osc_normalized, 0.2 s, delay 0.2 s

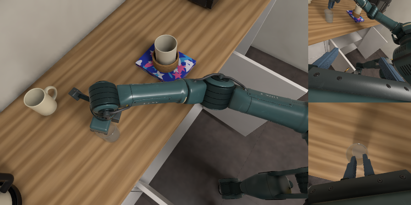R 647 -396 1029, 26 -10 -96, -32 -95 2, 18. L 440 92 1197, -19 -84 -51, -97 9 21, 110. Camera 485 -162 1625, -1 -42 -91, -99 13 -5

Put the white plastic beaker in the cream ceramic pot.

[0.000, 0.000, 0.000, 0.003, 0.001, 0.004, 0.67, 0.000, 0.000, 0.000, 0.000, 0.000, 0.000, -1.00]
